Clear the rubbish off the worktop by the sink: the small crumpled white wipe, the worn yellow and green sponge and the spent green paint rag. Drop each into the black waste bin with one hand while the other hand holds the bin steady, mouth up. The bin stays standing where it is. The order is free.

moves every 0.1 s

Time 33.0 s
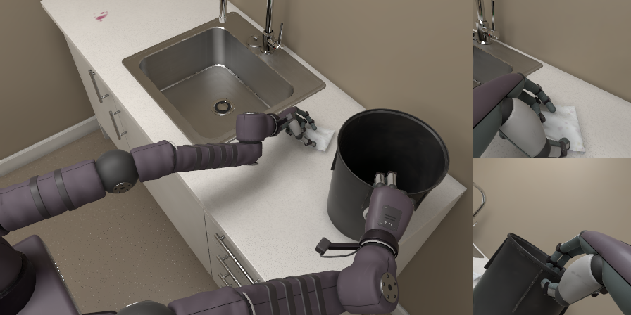C554 R574689364529568567528427562004t516537639i523558640m506555640r491534561l478534555e470639280 L559747453575565489485500401029t515490639i515426640m506465580r491468571l478469563e432697385

L499512503e496524507
hold
L497505499499500499500
L497504499t498500500i500498501
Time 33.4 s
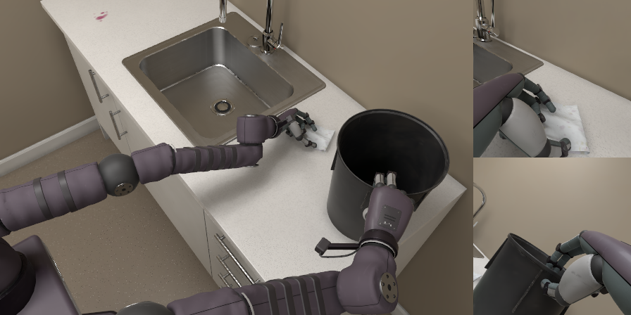C554 R573689364529568567528427562004t516537639i523558640m506555640r491534561l478534555e470640280 L559749454576564489485501401030t516491639i515427640m506465580r491468571l478469563e432702387

hold
Ll500499500
Lt499495500i500504500
Li500505500
hold
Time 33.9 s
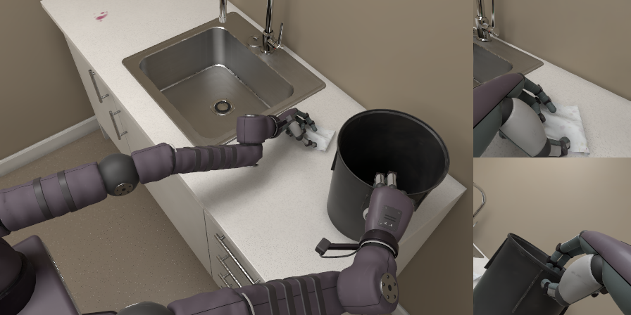C554 R573689363529568567528427562004t516537639i523558640m506555640r491534561l478534555e470640280 L559749454576564489485500401026t516488640i516429641m506465580r491468571l478468562e432702387

Li500505500
Li500505500
Lt499503500i500505500
Li500505500
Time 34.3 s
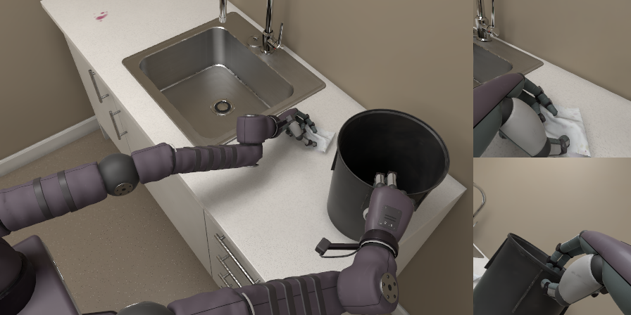C554 R574689364529568567528427562004t516537639i523558640m506555640r491534561l478534555e470640280 L559749454576564489485500401022t516486640i516435641m506465580r491468571l478468562e432702387

Li500505500
Li499505500
Li499505500
Li499505500
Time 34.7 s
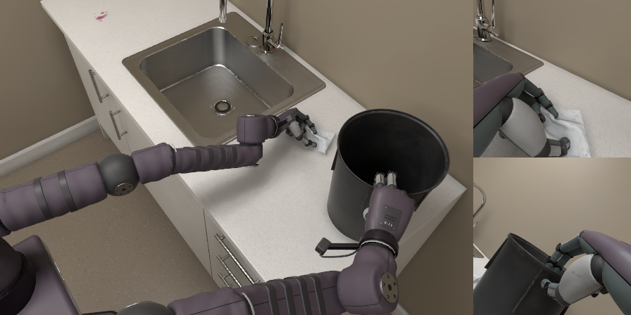C554 R573689364529568567528427562004t516537639i523558640m506555640r491534561l478534555e470640280 L559748454576564489485500401022t516489640i515439641m506465580r491468571l478468563e432702387

Li500506499
Li500507499
Li500506500
Rt499503499i500498499m500498499 Li500505500
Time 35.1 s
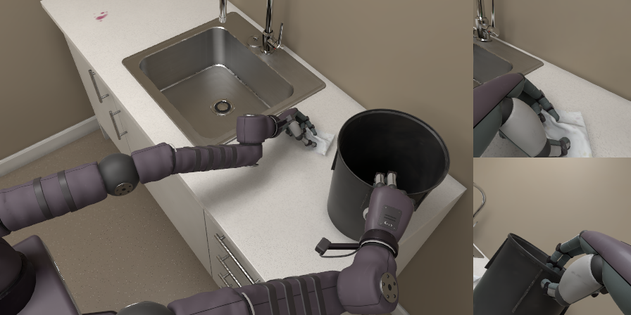C554 R573689364529568567528427562004t516537639i523558640m506555640r491534561l478534555e470640280 L559749454576564489485500401019t516489640i515446641m506465580r491468571l478468563e432702387

Li500505500
Li500506500
Li500505500
Li500506500
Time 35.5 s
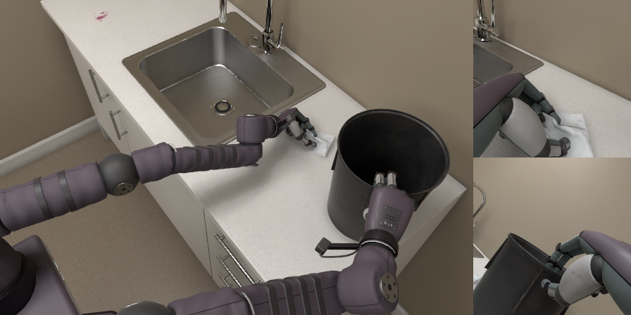C554 R573689364529568567528427562005t515537639i524558640m506555640r491534561l478534555e470640280 L559748454576564489485500401016t516489640i516452641m506465580r491468571l478468563e432702387

Li500506500
Lt500489499i501508496m500500499r500500499l500500499
Lt501471495i504522487m500500496r500500496l500500497
Lt502458488i507532476
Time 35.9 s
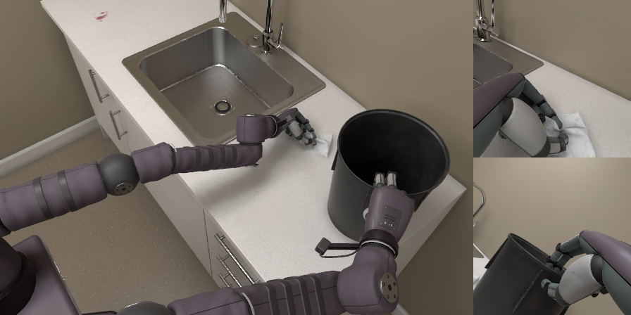C554 R574689364529568567528427562005t515537639i524558640m506555640r491534561l478534555e470640280 L559749454576564489485500401000t516478639i517464637m507465578r491468569l477468562e432702387

Lt503462486i507531477m500500496r500500496l500499497
L498499498t503462486m500500496r500499496l500499497
L498492498t503461486m500500496l500499497
L498481498t503459484m500500496r500499497l500499497
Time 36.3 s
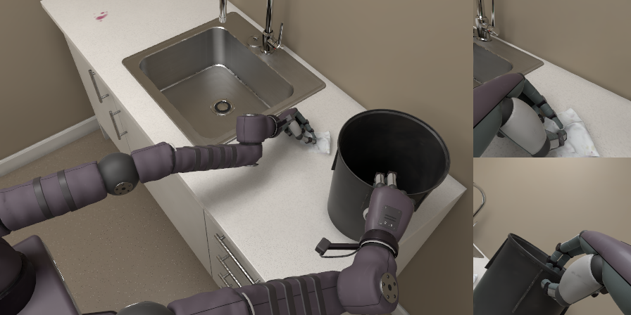C554 R574689364529568567528427562005t515537639i524558640m506555640r491534561l478534555e470640280 L559749454576564489485500401000t516477639i517464638m507465573r491467564l477467557e432701387

L498469498t503461485i507529478m500500496r500499497l500499497
L497460499t502468489i505524484m500500496r500499497l500499497
L497456498t501475493i503517489m500499496r500499497l500499497
L497460498t501480495i503513493m500499496r500499497
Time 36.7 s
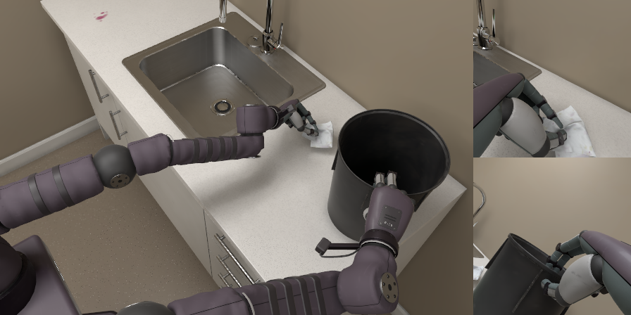C554 R574689364529568567528427562005t515537639i524558640m506555640r491534561l478534555e470640280 L559737454576564489485500401000t516477639i517464638m507464568r491466560l477465553e431693387

L497474498m500499497l500499498
L497488499m500498498r500498498
Lm500499499
hold
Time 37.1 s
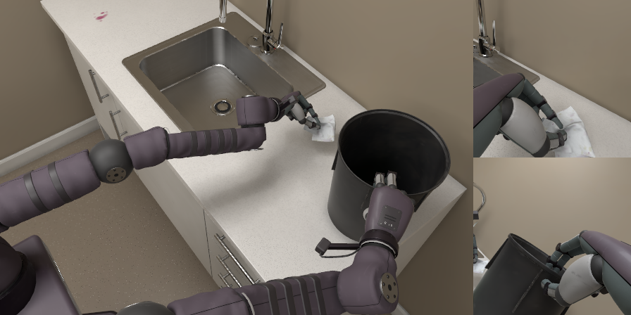C554 R573689364529568567528427562005t515537639i524558640m506555640r491534561l478534555e470640280 L559731454576564488485500401000t516477640i517464638m507462565r491463557l477464552e431690388

hold
L496479493502501500500
L495458486504503499500
L494439480506505498500
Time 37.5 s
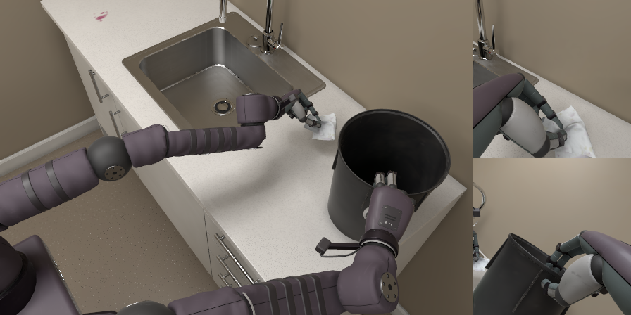C554 R574689364529568567528427562005t515537639i524558640m506555640r491534561l478534555e470640280 L559726452576564489484502401000t516477640i517464638m507462565r491463557l477464552e430684386

L493434478507506498500
L493432477509507498500
L495431475510508497500
L497432473511509497500
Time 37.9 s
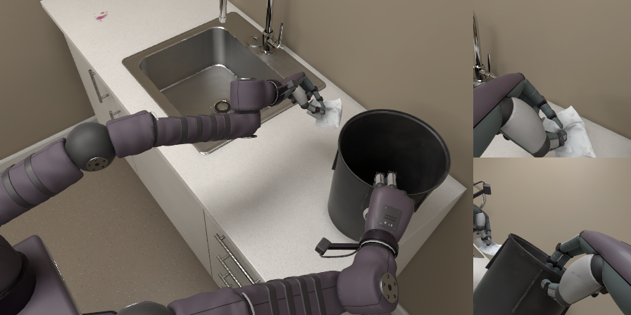C554 R573689364529568567528427562005t515537639i524558640m506555640r491534561l478534555e470640280 L558707446577563489478510403000t516477640i517464638m507462565r491463557l477464552e426666380

L499433471511510497500
L501434468512510497500
L503436465512510497500
L507440460512510496500e491479488
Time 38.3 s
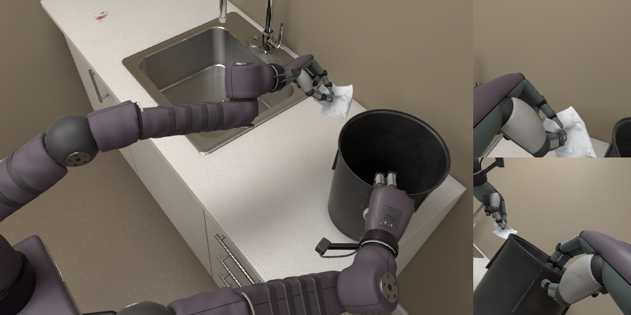C554 R573689364529568567528427562005t515537639i524558640m506555640r491534561l478534555e470640280 L558682434578562489467525409000t516477640i517464638m507462565r491463557l477464552e422655374

Rt501503499m500498500 L511445456511510496500e495485489
L518456450511509496500e503495487
L525468445510509497500e511508484
L531484441509508497500e518520481
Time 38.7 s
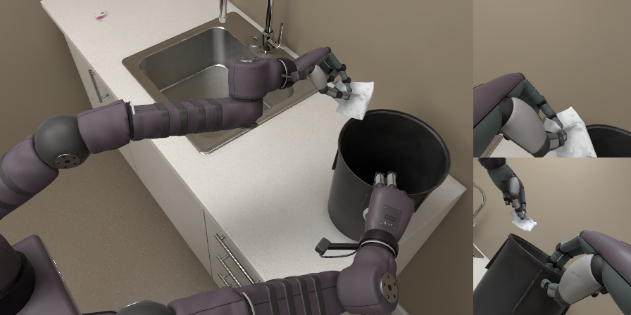C554 R573689363529568567528427562005t516537639i524558640m507555641r491534561l478534555e470639280 L564666418579560488459538417000t516477640i517464638m507462565r491463557l477464552e422652370

L534497440508507497500e523529480
L533510444506505498500e525536480
L530519449504504498500e525539481
L523526460e521535481
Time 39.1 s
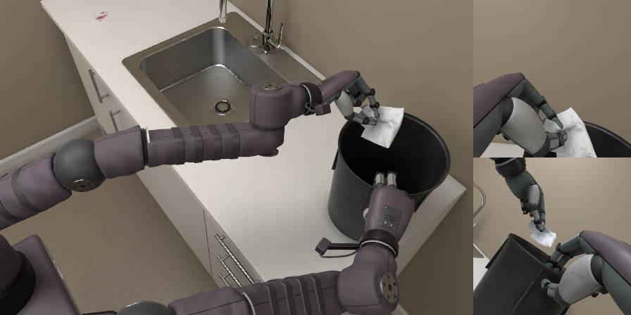C554 R574689364529568567528427562005t516537639i524558640m507555641r491534561l478534555e470639280 L576667399579559487454545424000t516477640i517464638m507462565r491463557l477464552e429661363

L515529473501501499500e515528482
L507521484e510518487
Le505509493
hold
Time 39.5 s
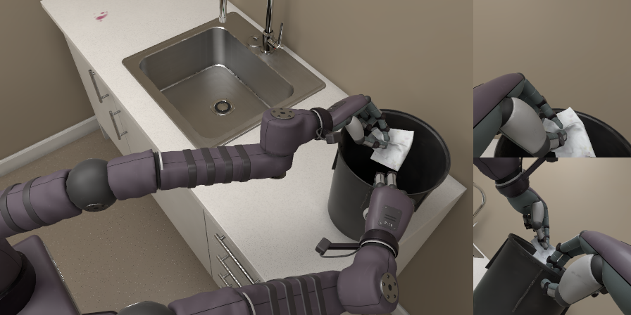C554 R574689364529568567528427562004t516537639i524558640m507555641r491534561l478534555e470639280 L580675392580559487454546424000t516477640i517464638m507462565r491463557l477464552e433668358

hold
hold
hold
hold
L497498501m500500501r500500501
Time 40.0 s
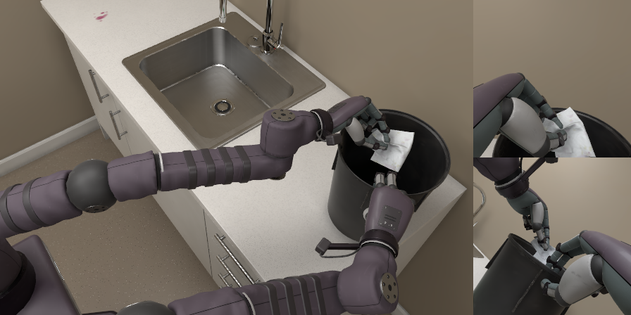C554 R574689364529568567528427562004t516537639i524558640m507555641r491534561l478534555e470639280 L580675392580559487454546424000t516477640i517464638m507462565r491463557l477464552e433668357

Lt500487497i501501497m500501502r500502503l500501503
L497497501t499502499i498479502m500502509r500504508l500502505
L497496500t499513500i498470502m500501508r500501508l501504508
L497495499t499517501i498466503m500501505r500503508l501503507
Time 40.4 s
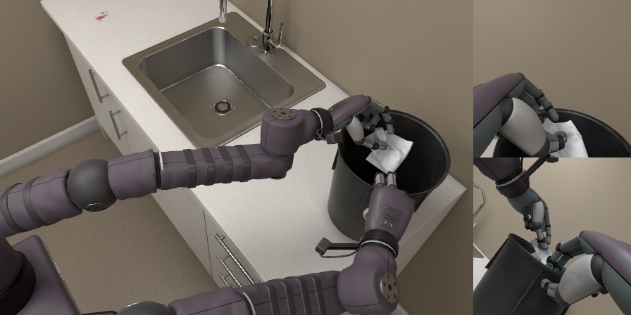C554 R574689364529568567528427562004t516537639i524558640m507555641r491534561l478534555e470639280 L580675392580559487454546424018t515484639i515439640m507464574r491466565l478468559e433668358

L496492500i500480501m500500503r500501506l500501506
L494483501i500492500m500501506
L489472505
L477464511
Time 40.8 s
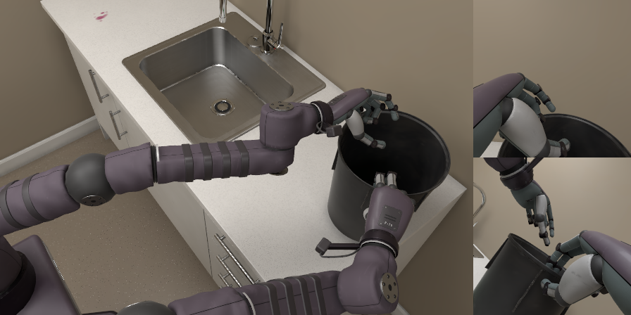C554 R574689364529568567528427562004t516537639i524558640m507555641r491534561l478534555e470639280 L579669393580559487454546424031t514491640i515425640m507465580r491467570l478468563e432667360

L465461518
L452465525
L444471532500500500500
L442477535
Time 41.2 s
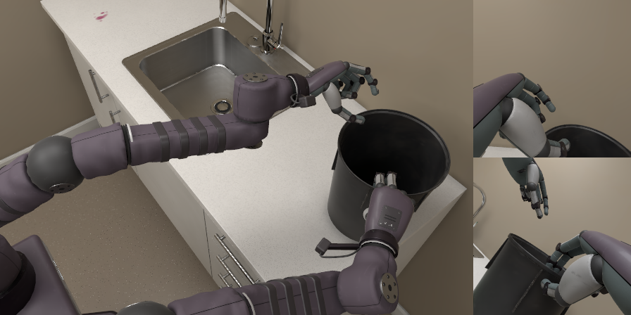C554 R573689363529568567528427562004t516537639i524558640m507555641r491534561l478534555e470639280 L565658401580559487453547425031t515491640i515425640m507465580r491467570l478468563e422649356

L444483534
L452488529
L461492523e480480495
L474495514e488488497
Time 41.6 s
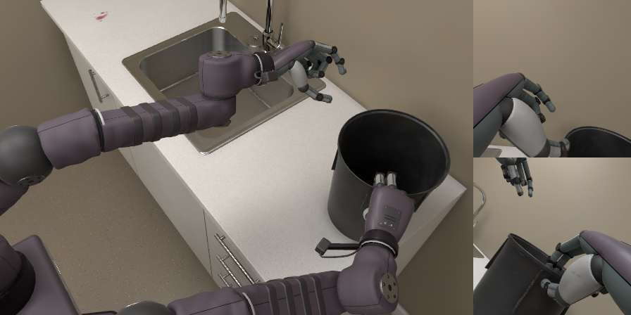C554 R573689364529568567528427562004t516537639i524558640m507555641r491534561l478534555e470639280 L550654411580559487454547425031t515491640i515425640m507465580r491467570l478468563e413638352

Le495495499
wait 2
Rt499503500i500499500m499498499
hold
Rt500502500m500499499 L498499500
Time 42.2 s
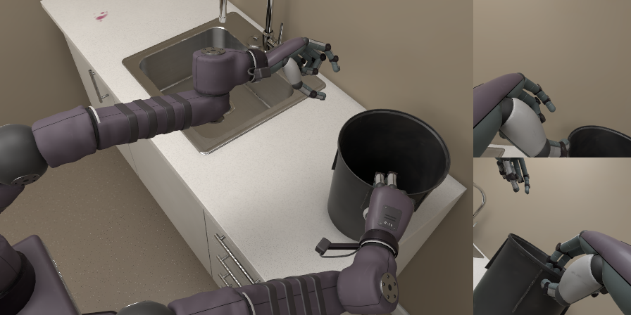C554 R573689364529568567528427562005t516537640i524558640m506555641r491534561l478534555e470639280 L548654412580559487454546425031t515491640i515425640m507465580r491467570l478468563e411637352

R498498500t500500499i500499500m501500500
R499497500t500497500i500502500m501502500
R498496500t500495500i500504500m500504500
R498490498t500485500i500511499m500510499r500499502l500499502
R496482494t500477500i500516500m500515500r500498505l500499504
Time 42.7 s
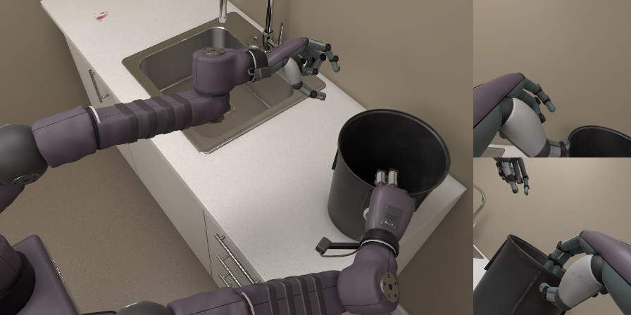C554 R573687363529568567528427562024t516526639i524567640m507563640r491534563l478533556e470639280 L548654412580559487454546425031t515491640i515425640m507465580r491467570l478468563e411637352

R493473486t500482500i500510500r500498506l500499505
R488467475i500502500r500499505l500499504
R483468464i500498500r500500503l500499503
R480471456r500500502
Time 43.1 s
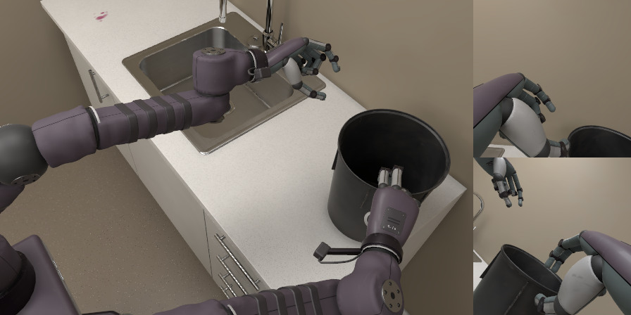C554 R570677355529568568528427562045t515512639i524572640m507572641r491532569l478532562e465634275 L548654412580559487454546425031t515491640i515425640m507465580r491467570l478468563e411637352

R480477454500499500500l500500501
R481483458r500500501
R485489469
R491494482
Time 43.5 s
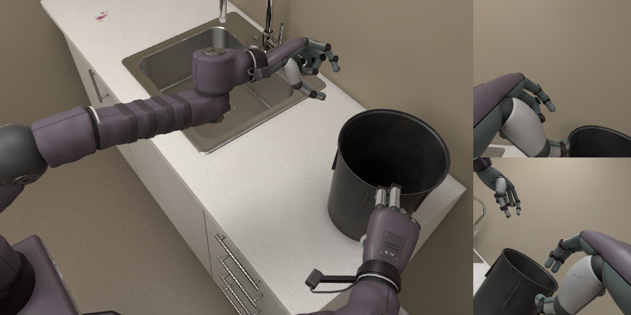C554 R564672342529568568527426562045t515512639i524572640m507572641r491532570l478532562e458629266 L548654412580559487454546425031t515491640i515425640m507465580r491467570l478468563e411637352

hold
hold
hold
hold
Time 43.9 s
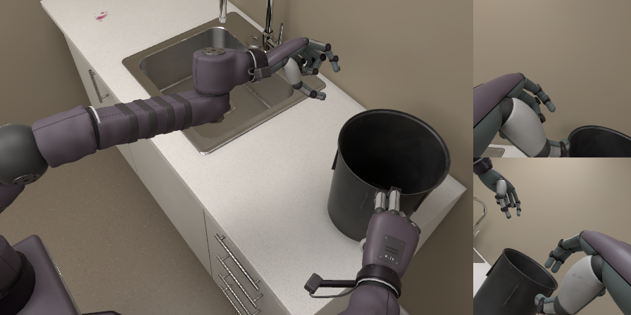C554 R564672341528568568527427562045t515512639i524572640m507572641r491532570l478532562e457628265 L548654412580559487454546425031t515491640i515425640m507465580r491467570l478468563e411637352

hold
hold
hold
hold
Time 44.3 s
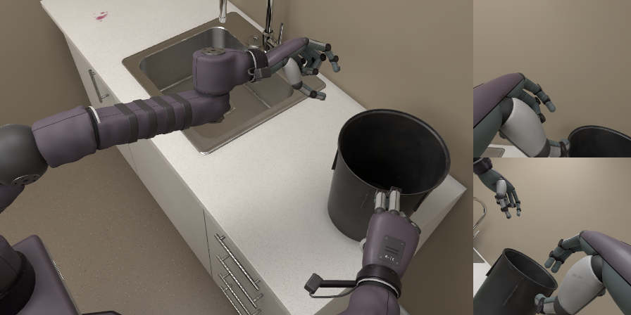C554 R564672341528568568527427562045t515512639i524572640m507572641r491532570l478532562e457628265 L548654412580559487454546425031t515491640i515425640m507465580r491467570l478468563e411637352

done
